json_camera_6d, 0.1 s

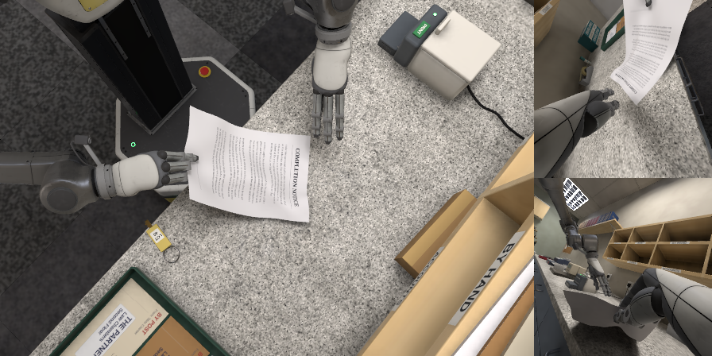R -152 -35 869, 68 -12 72, 71 -12 -69, 0, tips 17 43 136, 19 55 136, 7 48 68, -11 47 60. L 136 -191 940, 27 13 96, 14 -99 9, 40, tips 30 -105 101, 29 -155 104, 5 -166 110, -19 -157 105. Camera 953, -1 -23 -97
{"right": {"position": [-0.152, -0.035, 0.869], "rotation": [-0.170, -0.985, 0.002, 0.712, -0.124, -0.691], "gripper": 0.000, "thumb": [0.017, 0.043, 0.136], "index": [0.019, 0.055, 0.136], "middle": [0.007, 0.048, 0.068], "ring": [-0.011, 0.047, 0.060]}, "left": {"position": [0.136, -0.191, 0.940], "rotation": [-0.954, -0.105, 0.280, 0.136, -0.986, 0.092], "gripper": 0.040, "thumb": [0.030, -0.105, 0.101], "index": [0.029, -0.155, 0.104], "middle": [0.005, -0.166, 0.110], "ring": [-0.019, -0.157, 0.105]}}

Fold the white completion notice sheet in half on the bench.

{"right": {"position": [-0.152, -0.035, 0.869], "rotation": [-0.170, -0.986, 0.002, 0.712, -0.124, -0.691], "gripper": 0.000, "thumb": [0.019, 0.061, 0.130], "index": [0.020, 0.041, 0.130], "middle": [0.007, 0.048, 0.068], "ring": [-0.011, 0.047, 0.060]}, "left": {"position": [0.162, -0.236, 0.945], "rotation": [-0.955, -0.105, 0.278, 0.134, -0.987, 0.087], "gripper": 0.039, "thumb": [0.031, -0.105, 0.101], "index": [0.029, -0.155, 0.105], "middle": [0.005, -0.166, 0.110], "ring": [-0.019, -0.157, 0.105]}}
